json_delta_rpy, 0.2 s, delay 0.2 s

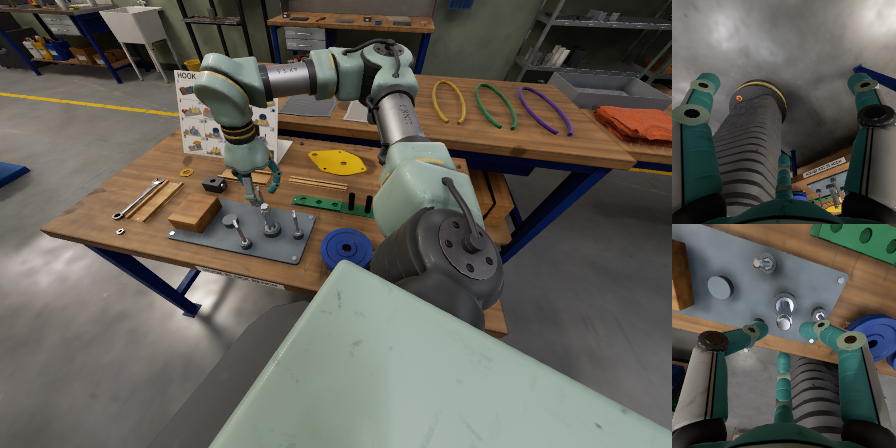R 447 -320 984, 2 -1 -100, -100 -8 -2, 41, tips 0 -29 147, 25 14 146, -25 14 146. L 415 410 1054, 0 0 -100, 98 17 0, 142, tips 0 82 147, 71 -41 147, -71 -41 147. Base. Head -58 50. Camera 66 -65 1362, 34 -55 -77, -85 -53 0

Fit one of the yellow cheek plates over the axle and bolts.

{"right": {"position": {"x": -0.7, "y": 0.1, "z": 0.2}}, "left": {"position": {"x": -0.7, "y": -0.2, "z": 0.3}}, "base": {"forward": 2.0, "left": 0.0, "turn_left": 0.0}}
